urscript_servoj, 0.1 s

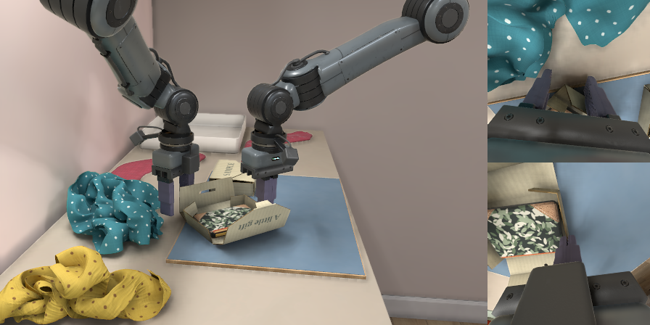R joints -5 20 -56 87 -17 -67 84, 193 -66 45, 0 0 -100, -17 -99 0, 1. L joints 22 11 -65 61 -42 -53 -65, 335 49 33, 0 1 -100, 27 -96 0, 53. Torso joints 786. Base. Camera -377 559 422, 67 -66 -32, -69 -72 3
servoj([-0.0882, 0.3517, -0.9861, 1.5200, -0.2893, -1.1647, 1.4612]) # right
rq_move(253) # right
servoj([0.3792, 0.1955, -1.1326, 1.0677, -0.7415, -0.9253, -1.1368]) # left
rq_move(111) # left
set_torso([0.786])
set_base([0.000, 0.000, 0.0000])

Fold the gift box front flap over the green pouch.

servoj([-0.0872, 0.3501, -0.9886, 1.5165, -0.2869, -1.1632, 1.4614]) # right
rq_move(255) # right
servoj([0.3425, 0.2660, -1.1435, 1.1688, -0.7130, -0.8755, -1.1324]) # left
set_base([0.000, 0.000, -0.0001])
